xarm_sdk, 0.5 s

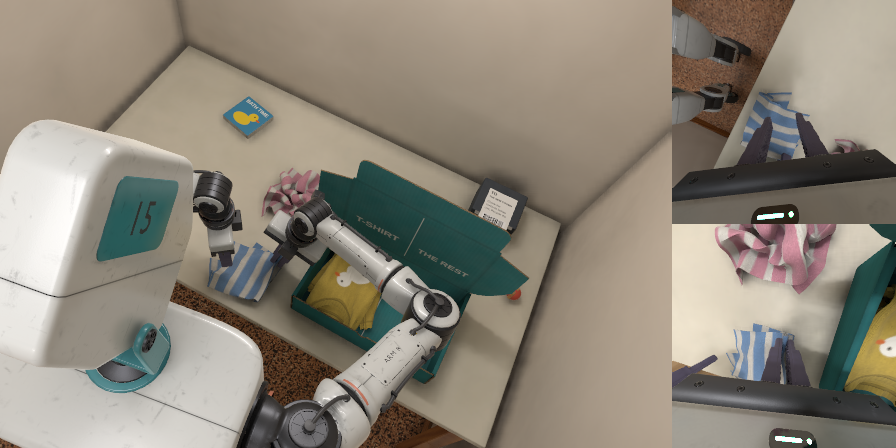R 452 -51 32, -2 26 -97, -17 -95 -25, 9. L 407 61 77, 1 -1 -100, 86 50 0, 44. Base. Camera -27 -229 1179, 47 6 -88, 32 -94 11
right.set_servo_cartesian([452.2, -51.2, 32.3, -165.2, 3.5, -9.0])
right.set_gripper_position(58)
left.set_servo_cartesian([407.1, 61.1, 76.8, 180.0, 0.7, 120.2])
left.set_gripper_position(292)
base.move(0.0, 0.0, 0.0)

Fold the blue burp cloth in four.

right.set_servo_cartesian([452.3, -51.3, 32.2, -165.3, 3.5, -9.0])
right.set_gripper_position(28)
left.set_servo_cartesian([423.4, 61.6, 61.9, 179.8, 0.1, 99.9])
base.move(0.0, 0.1, 0.0)
